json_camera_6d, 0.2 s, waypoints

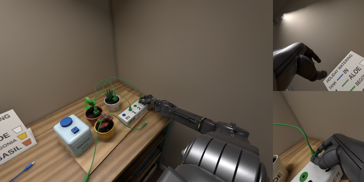R 29 62 818, -88 18 44, 25 -62 75, 1, tips 18 31 103, 15 51 106, 5 38 52, -7 36 46, -17 36 42. L -492 237 301, -58 5 81, 23 97 11, 14, tips 13 -21 105, 13 -58 105, 6 -37 62, -8 -33 55, -18 -34 49. Base. Head -46 37. Camera 623, 0 -80 -61
{"right": {"position": [0.029, 0.062, 0.818], "rotation": [-0.403, -0.768, -0.497, 0.253, -0.616, 0.746], "gripper": 0.001, "thumb": [0.018, 0.031, 0.103], "index": [0.015, 0.051, 0.106], "middle": [0.005, 0.038, 0.052], "ring": [-0.007, 0.036, 0.046], "little": [-0.017, 0.036, 0.042]}, "left": {"position": [-0.492, 0.237, 0.301], "rotation": [0.780, -0.252, 0.573, 0.232, 0.967, 0.109], "gripper": 0.014, "thumb": [0.013, -0.021, 0.105], "index": [0.013, -0.058, 0.105], "middle": [0.006, -0.037, 0.062], "ring": [-0.008, -0.033, 0.055], "little": [-0.018, -0.034, 0.049]}, "base": [0.000, 0.000, 0.000], "head": [-0.802, 0.652]}

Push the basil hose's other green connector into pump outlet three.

{"right": {"position": [0.027, 0.074, 0.823], "rotation": [-0.371, -0.802, -0.468, 0.262, -0.574, 0.776], "gripper": 0.000, "thumb": [0.018, 0.031, 0.102], "index": [0.013, 0.051, 0.106], "middle": [0.005, 0.038, 0.052], "ring": [-0.008, 0.036, 0.046], "little": [-0.017, 0.036, 0.043]}, "left": {"position": [-0.493, 0.236, 0.303], "rotation": [0.780, -0.251, 0.573, 0.232, 0.967, 0.106], "gripper": 0.014, "thumb": [0.013, -0.021, 0.105], "index": [0.013, -0.059, 0.106], "middle": [0.006, -0.037, 0.061], "ring": [-0.008, -0.033, 0.055], "little": [-0.018, -0.034, 0.049]}, "base": [0.000, 0.000, 0.000], "head": [-0.801, 0.652]}
